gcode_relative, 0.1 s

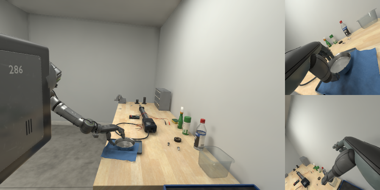R 719 -55 813, -8 88 -47, 93 23 29, 114, tips 18 -13 147, 25 124 148, 5 125 149, -15 125 145, -33 123 122. L 327 683 70, 47 21 -86, -78 -36 -51, 61, tips 18 -16 148, 25 -94 149, 5 -94 149, -15 -95 145, -33 -98 130. Camera 372 -270 575, 11 98 -17, 99 -9 8

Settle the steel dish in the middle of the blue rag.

T2 G91 G1 X-3.2 Y-0.4 Z5.8 A0.0 B0.0 C0.0 S60.0
